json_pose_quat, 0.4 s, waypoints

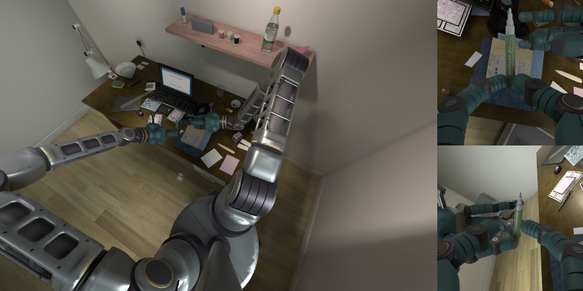R 635 -297 240, 73 67 -14, 31 -51 -80, 35, tips 0 -33 231, 37 164 206, 0 30 234, -37 165 206. L 650 -208 197, 10 -69 -72, -81 -47 35, 8, tips 0 20 231, 37 -149 219, 0 -16 234, -37 -149 219. Camera 25 -44 1115, 34 -31 -89, -66 -75 0
{"right": {"position": [0.635, -0.297, 0.240], "rotation": [0.489, -0.750, 0.078, -0.438], "gripper": 0.035, "thumb": [0.000, -0.033, 0.231], "index": [0.037, 0.164, 0.206], "middle": [0.000, 0.030, 0.234], "ring": [-0.037, 0.165, 0.206]}, "left": {"position": [0.650, -0.208, 0.197], "rotation": [0.311, 0.832, -0.408, 0.211], "gripper": 0.008, "thumb": [0.000, 0.020, 0.231], "index": [0.037, -0.149, 0.219], "middle": [0.000, -0.016, 0.234], "ring": [-0.037, -0.149, 0.219]}}

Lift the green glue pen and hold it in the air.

{"right": {"position": [0.642, -0.295, 0.239], "rotation": [0.486, -0.750, 0.083, -0.440], "gripper": 0.036, "thumb": [0.000, -0.034, 0.232], "index": [0.037, 0.165, 0.207], "middle": [0.000, 0.031, 0.234], "ring": [-0.037, 0.165, 0.207]}, "left": {"position": [0.643, -0.205, 0.202], "rotation": [0.337, 0.826, -0.398, 0.214], "gripper": 0.000, "thumb": [0.000, 0.016, 0.230], "index": [0.037, -0.155, 0.214], "middle": [0.000, -0.010, 0.232], "ring": [-0.037, -0.155, 0.214]}}
